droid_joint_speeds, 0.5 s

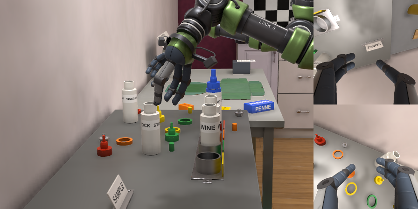R joints 15 0 104 36 -87 38, 592 -274 197, 73 -8 -68, 27 -88 40, 49, tips 0 -33 146, 12 32 147, -12 32 146. L joints -9 -9 124 -43 -85 -104, 483 241 243, 34 2 -94, 35 93 14, 49, tips 0 33 145, 12 -33 146, -12 -33 146. Torso joints 816. Base. Camera 341 1285 483, 15 -96 -23, -99 -15 -3

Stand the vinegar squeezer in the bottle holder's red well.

[0.10, 0.32, -0.35, 0.16, 0.52, 1.51, 0.62, 0.000, 0.000, 0.000, 0.000, 0.000, 0.000, 0.000, 0.000, 0.000, 0.00, 0.00, 0.00, 0.00, 0.00, 0.00, 0.61, 0.000, 0.000, 0.000, 0.000, 0.000, 0.000, 0.000, 0.000, 0.000, 0.000, 0.000, 0.000, 0.000]
